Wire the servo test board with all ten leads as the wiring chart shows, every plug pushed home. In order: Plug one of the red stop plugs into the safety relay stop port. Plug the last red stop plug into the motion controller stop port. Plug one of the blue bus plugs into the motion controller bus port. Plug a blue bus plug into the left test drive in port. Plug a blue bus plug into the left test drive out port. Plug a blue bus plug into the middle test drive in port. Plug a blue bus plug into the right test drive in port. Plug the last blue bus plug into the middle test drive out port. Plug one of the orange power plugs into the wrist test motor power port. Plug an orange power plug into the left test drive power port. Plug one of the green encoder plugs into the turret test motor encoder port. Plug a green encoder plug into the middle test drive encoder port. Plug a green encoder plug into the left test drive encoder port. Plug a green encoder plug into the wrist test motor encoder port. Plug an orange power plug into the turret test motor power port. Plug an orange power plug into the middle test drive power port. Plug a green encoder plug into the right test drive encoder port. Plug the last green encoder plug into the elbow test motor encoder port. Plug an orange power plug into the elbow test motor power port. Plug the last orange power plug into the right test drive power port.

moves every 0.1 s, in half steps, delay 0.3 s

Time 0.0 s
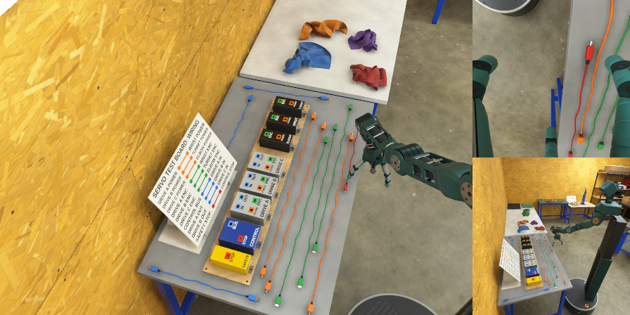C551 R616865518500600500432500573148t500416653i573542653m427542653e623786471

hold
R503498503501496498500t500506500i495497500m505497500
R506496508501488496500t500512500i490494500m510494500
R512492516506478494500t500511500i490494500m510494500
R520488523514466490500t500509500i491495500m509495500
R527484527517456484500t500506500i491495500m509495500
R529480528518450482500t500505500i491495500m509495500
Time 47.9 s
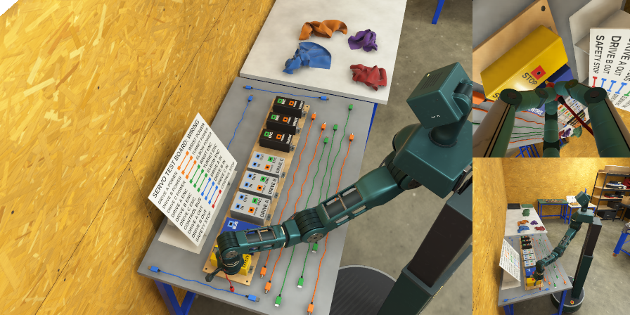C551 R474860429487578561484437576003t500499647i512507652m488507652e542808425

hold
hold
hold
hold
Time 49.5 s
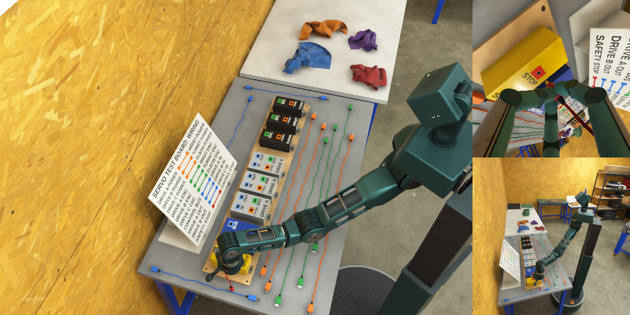C551 R474860429487578561484437576003t500499647i512507652m488507652e542808425

hold
hold
R499494504498502501500
R498486508497504503500
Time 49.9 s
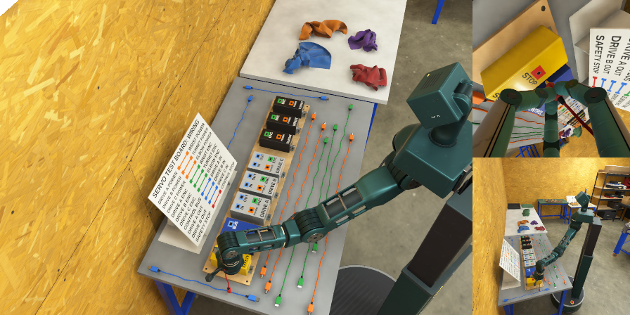C551 R474860429487578561484437576003t500499647i512507652m488507652e542808425

R496478513495508503500
R495474517493510504500
R491464522492512506500
R492458527489514507500
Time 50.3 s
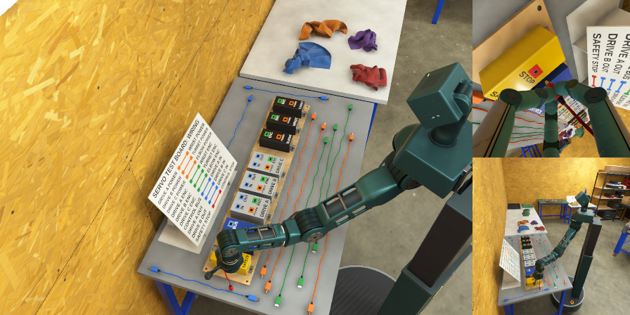C551 R474858430487579560486438578003t500499647i512507652m488507652e542809426

R491448531487518509500
R489442536486520510500
R485434542484522512500
R486428546481524513500
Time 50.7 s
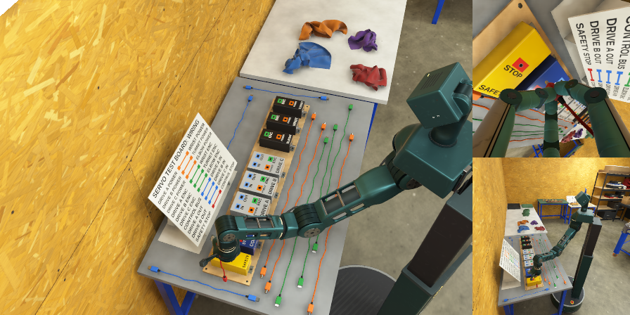C551 R472850435489582556497444583003t500499647i512507652m488507652e541808429

R482420553478526516500
R482414559478528518500
R481408563477530520500
R480406567475532522500
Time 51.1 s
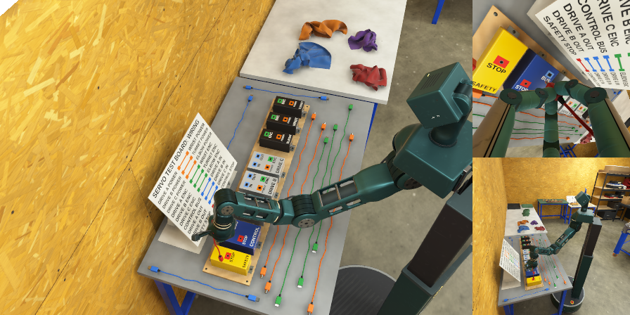C551 R469836443489588546516456588003t500499647i512507652m488507652e538805437

R478406571473532521500
R478408571472532523500
R478410571474530523500t500506496
R478412566474530523500
